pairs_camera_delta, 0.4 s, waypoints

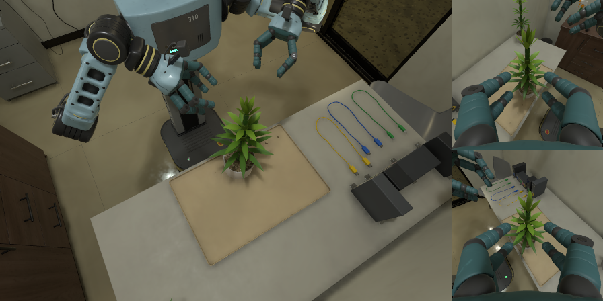R -47 -130 561, 75 33 57, -6 89 -45, 50, tips 18 -33 131, 19 33 131, -19 33 131, -19 -33 131. L 116 -226 636, -37 90 22, -90 -41 17, 50, tips 19 33 131, 19 -33 131, -19 -33 131, -19 32 131. Base. Camera 908, 1 -42 -91

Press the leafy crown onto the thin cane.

done
